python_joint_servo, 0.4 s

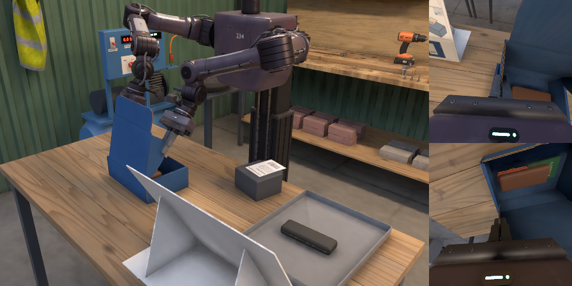R joints 106 29 -110 101 -69 -13 169, 563 -107 179, 42 -3 -91, 13 99 3, 2. L joints 99 31 -110 113 -69 -42 -3, 547 109 161, 67 6 -74, 13 -99 3, 2. Torso joints 743. Base. Camera 1131 1012 666, -60 -68 -41, -75 66 1
right.servo_j([1.846, 0.504, -1.919, 1.764, -1.205, -0.227, 2.945])
right.gripper.move(0.002)
left.servo_j([1.724, 0.550, -1.926, 1.973, -1.201, -0.726, -0.050])
left.gripper.move(0.002)
torso.move(0.743)
base.move(0.000, 0.000, 0.000)

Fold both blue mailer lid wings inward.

right.servo_j([1.576, 0.640, -1.869, 2.065, -1.126, -0.955, 2.957])
right.gripper.move(0.000)
left.servo_j([1.681, 0.400, -2.294, 2.052, -0.947, -1.335, 0.088])
left.gripper.move(0.000)
